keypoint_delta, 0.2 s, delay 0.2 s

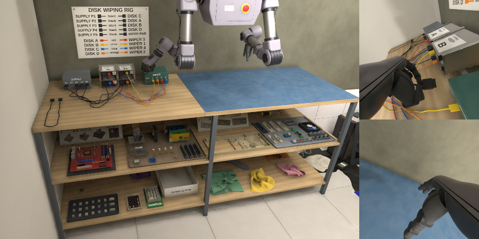R 494 548 1987, 0 100 0, 9 0 100, 96, tips 15 -12 123, 26 105 124, 5 106 125, -16 106 122, -40 102 103. L -191 619 1793, -7 99 16, 88 -1 47, 0, tips 16 -38 109, 21 -50 110, 5 -45 63, -12 -43 56, -28 -40 51. Base. Camera 736, 2 47 88, 100 -3 0

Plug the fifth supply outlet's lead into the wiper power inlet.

R500500500499500500499500500 L519566473495499501497499496t501492496i500507495m500500500r500500500l500500501 B500500500
